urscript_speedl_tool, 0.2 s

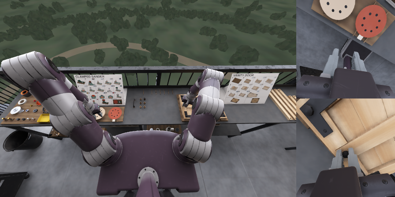R 348 822 446, 0 100 1, 93 0 -37, 15. L -366 680 279, 0 100 0, 93 0 36, 34. Base. Camera 871, 0 84 53, 100 0 0

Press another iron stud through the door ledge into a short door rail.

speedl(in_tool([0.000, -0.001, -0.018, 0.00, 0.00, 0.00]), a=5) # right
rq_move(255) # right
speedl(in_tool([0.000, 0.000, 0.000, 0.00, 0.00, 0.00]), a=5) # left
rq_move(163) # left
set_base([0.000, 0.000, 0.00])
